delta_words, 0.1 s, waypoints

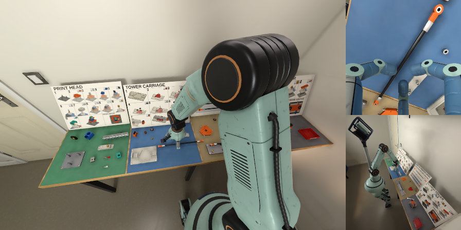R 22 647 330, 0 100 0, -13 0 99, 25, tips 0 -21 133, 17 10 133, -18 10 133. Base. Head -8 50. Camera 696, 0 77 64, 100 0 0

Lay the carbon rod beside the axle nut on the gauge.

R left 35 down 16 cw 1 open 1t500500499i500500501m500500500 B500500500 E501500
